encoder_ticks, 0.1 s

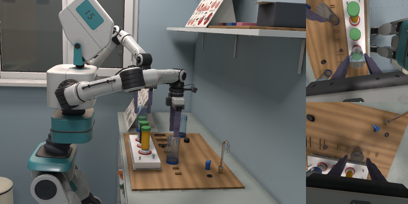R joints 112 31 -107 85 -71 87 -135, 514 -170 163, 0 0 -100, 8 -100 0, 72. L joints 144 7 -125 101 -36 66 159, 379 19 209, 0 0 -100, -99 -11 0, 57. Torso joints 326. Base. Camera 252 -1618 619, 11 97 -22, 99 -10 5
3327,2406,830,3011,1245,3038,516,72,3683,2133,621,3193,1637,2803,3861,57,326,0,0,2048

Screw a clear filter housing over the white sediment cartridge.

3327,2406,830,3011,1245,3038,516,72,3678,2109,584,3216,1642,2742,3957,49,326,0,0,2048
